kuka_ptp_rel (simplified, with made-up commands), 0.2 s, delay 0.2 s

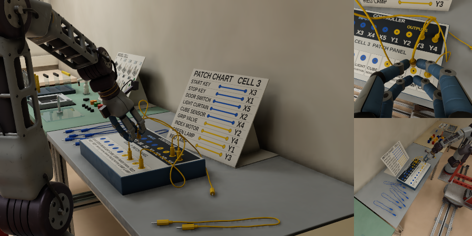R joints -44 -10 130 -18 36 132, 653 258 150, 44 17 -88, 26 -96 -6, 9, tips 18 -12 147, 18 13 147, -18 6 146, -18 -7 146. Torso joints 195. Base. Camera 203 -1000 510, 42 88 -23, 90 -44 -6

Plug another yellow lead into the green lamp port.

PTP_REL {A1 -0.70, A2 1.09, A3 2.02, A4 -5.97, A5 -2.50, A6 5.98}
GRIP(0.0)
SET_middle({middle_x 0.0, middle_y 1.0, middle_z 0.0})
